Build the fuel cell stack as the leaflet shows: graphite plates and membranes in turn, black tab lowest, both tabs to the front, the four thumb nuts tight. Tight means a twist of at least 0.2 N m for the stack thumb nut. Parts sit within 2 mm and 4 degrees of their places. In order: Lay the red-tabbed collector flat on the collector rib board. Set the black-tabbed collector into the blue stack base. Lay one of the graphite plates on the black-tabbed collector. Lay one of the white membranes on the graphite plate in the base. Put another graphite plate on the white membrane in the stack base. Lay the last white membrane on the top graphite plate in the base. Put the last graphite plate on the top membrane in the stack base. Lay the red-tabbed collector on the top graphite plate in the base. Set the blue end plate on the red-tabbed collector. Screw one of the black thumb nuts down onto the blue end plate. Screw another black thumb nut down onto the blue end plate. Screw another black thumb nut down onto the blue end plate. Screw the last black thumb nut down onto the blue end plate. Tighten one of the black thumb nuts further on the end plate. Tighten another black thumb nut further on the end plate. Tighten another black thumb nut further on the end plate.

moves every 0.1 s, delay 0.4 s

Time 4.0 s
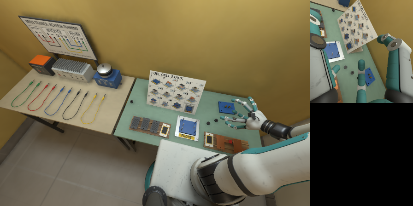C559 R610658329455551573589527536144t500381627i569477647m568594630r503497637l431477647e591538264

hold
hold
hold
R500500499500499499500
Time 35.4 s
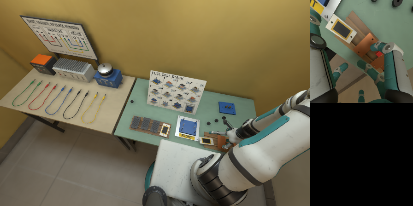C559 R620711303500600500591500459144t500381627i546485647m498497637r431595630l455486647e599550286

Rm503505501r507491508
Ri513496500m503505501r507490509l487496501
Ri512496499m507510507r507490508l487496500
Ri510497499m507510507r508489507l489496499
Rm507510507r508489507
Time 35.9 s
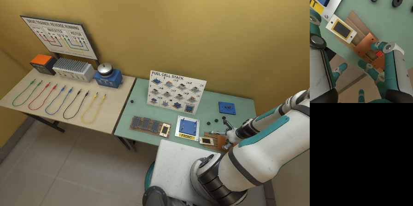C559 R620711303500600500591500459141t500381627i552483648m501501640r433592632l449484648e599550286

Rm508511505r508489506
Rm508511505r508489505
Rm508511505r508489505
Rm508511504r508488504
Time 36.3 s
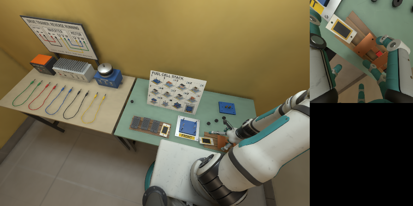C559 R620711303500600500591500459137t500381627i566479647m507510646r442579642l435479648e599550286

Rm508511503r508488503
Rm509512503r508488503
R500499499500499500500m509512502r509488502
R500500499500496500500m509512501r509489501
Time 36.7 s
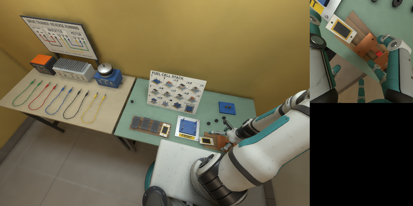C559 R620711303500600500591500459137t500381627i568478647m516523652r452567648l433478647e599550286

R501500499500492500500m509512501r509489501
R502499499500483500500m509512500r509488500
R504499499500476500500m509512499r508488499
R506499499500472500500m508512498r508488499
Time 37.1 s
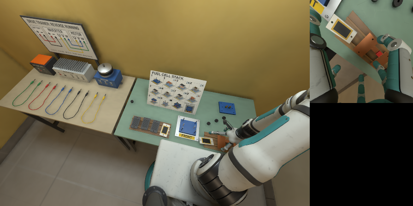C559 R620711303500600500592500460137t500381627i568478647m527537655r462552652l433478647e599550286

R508499498500471500500m508511498r508489498
R509499498500471500500m507510497r507490498
R509500497500471500500m506508497r507491498
R510500497500470500500m505507497r506492498
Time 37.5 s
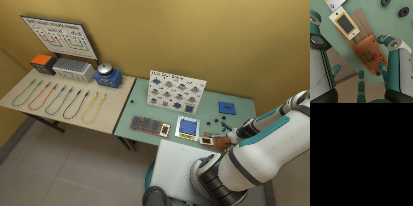C559 R621711302500600500599500487137t500381627i568478647m537551655r472538651l433478647e599550286

R510499498500470500500m506508497r506492499
R510499498500471500500m506508496r506492498
R510500498500471500500m505507496r506492498
R510500498500471500500m504506497r506492497
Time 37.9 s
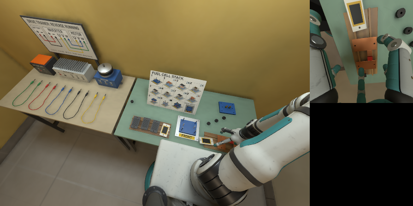C559 R625711302500600500595500530137t500381627i568478647m546563652r481526649l433478647e601551285

R509499498500471500500m506508496r506492497
R509499498500471500500m506508495r506492497
R510499498500471500500m504505496r506492496
R510499498500470500500m503504497r506492496
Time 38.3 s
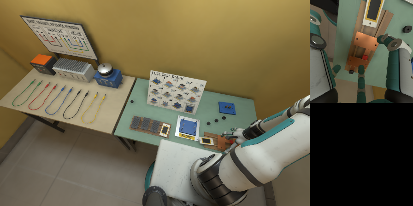C559 R630711301500600500573500568136t500381627i568478647m552571648r488517647l433478647e603552284

R510499498500470500500m504506496r506492496
R510499498500471499500m505506495r505493496
R510500498500471499500r505493495
R509500498500471500500m503504496
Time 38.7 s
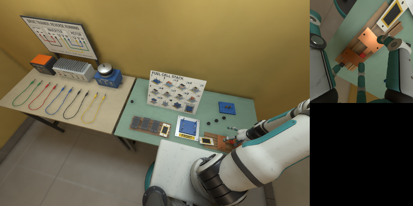C559 R634711301499600500537500593135t500381627i568478647m558579644r495508643l433478647e605553282

R509499498500471500500m504505495
R510499498500471500500m504506494
R510499498500471500500m504506494
R510499498500471500500m504506494
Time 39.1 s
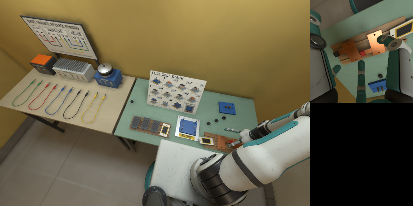C559 R639711300500600500493500600135t500381627i568478647m562585639r501499638l433478647e606553282

R509500498500470500500
R509504498500470500500
R509509498500471500500
R508518498500471500500
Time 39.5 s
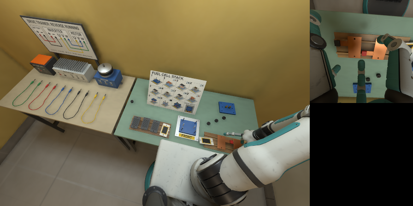C559 R643711300500600500452500588141t500381627i568478647m567592633r502497637l433478647e608555281

R507524499501472499500
R504526499501475500500
R502523499500479500500
R500515499500487499500
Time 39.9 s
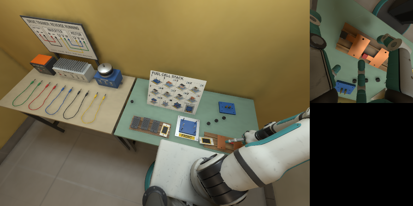C559 R647714299500600500419500558144t500381627i568478647m569595630r502497637l433478647e611557280

R499507499500495499500
R499502499
hold
hold
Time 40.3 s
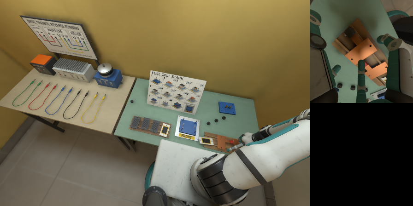C559 R649725299499600500404499527144t500381627i568478647m569595629r502497637l433478647e617566283

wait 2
R500506500500499500500
R501512500
R500515500
R500515499
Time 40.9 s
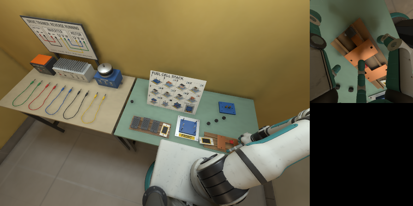C559 R649726299500600500403500525144t500381627i568478647m569595629r502497637l433478647e618568283

R499514499
R500510499
R499505499
R499501499
